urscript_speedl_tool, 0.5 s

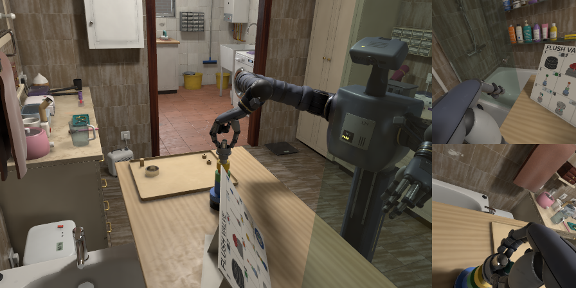R 48 468 1075, -5 100 -9, -99 -4 12, 34, tips 15 21 124, 23 69 125, 6 70 125, -10 42 63, -22 40 56. L 428 435 678, -48 88 -3, 37 23 90, 96, tips 15 13 123, 24 -105 124, 6 -106 125, -10 -40 66, -21 -39 59. Base. Camera 727, 2 40 92, 100 -4 0

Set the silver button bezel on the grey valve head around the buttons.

speedl(in_tool([-0.008, 0.029, -0.081, 0.00, -0.02, 0.02]), a=5) # right
rq_move(74) # right
set_thumb([0.000, -0.036, 0.000]) # right
set_index([0.000, 0.037, 0.000]) # right
set_middle([0.000, 0.039, 0.000]) # right
set_ring([0.000, -0.002, 0.003]) # right
set_little([0.002, 0.000, 0.004]) # right
speedl(in_tool([0.000, 0.000, 0.000, 0.00, 0.00, 0.00]), a=5) # left
rq_move(0) # left
set_thumb([0.000, 0.000, 0.000]) # left
set_index([0.000, 0.000, 0.000]) # left
set_middle([0.000, 0.000, 0.000]) # left
set_ring([0.000, 0.000, 0.000]) # left
set_little([0.000, 0.000, 0.000]) # left
set_base([0.000, 0.000, 0.000])
